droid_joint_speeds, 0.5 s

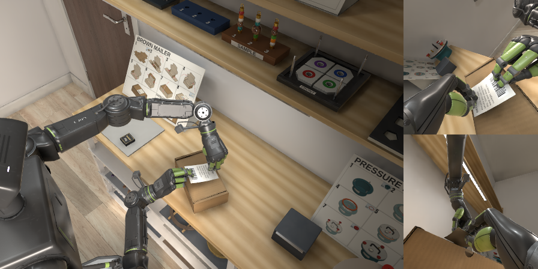R joints 29 -6 -74 75 93 82 -79, 514 91 900, 97 -9 -23, 22 -13 97, 0, tips 15 40 124, 24 50 125, 6 51 125, -10 43 56, -22 42 51. L joints 86 19 -91 45 124 -71 -71, 603 90 894, -1 0 -100, -1 100 0, 0, tips 15 -43 123, 24 -51 125, 6 -50 125, -10 -41 60, -22 -40 55. Torso joints 377. Base. Camera 261 -517 1876, 29 59 -75, 89 -45 0

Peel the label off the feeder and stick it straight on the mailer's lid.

[0.03, 0.02, -0.01, 0.08, 0.13, 0.01, -0.08, 1.00, 0.000, 0.000, 0.000, 0.000, 0.000, 0.000, 0.000, 0.000, 0.000, 0.000, 0.000, 0.000, 0.000, 0.000, 0.000, -0.01, 0.14, -0.01, 0.31, -0.05, 0.11, 0.14, 1.00, 0.007, -0.056, -0.028, -0.009, 0.027, -0.015, -0.002, 0.027, -0.016, 0.000, 0.000, 0.000, 0.000, -0.001, -0.002, -0.001, 0.000, 0.000, 0.000]
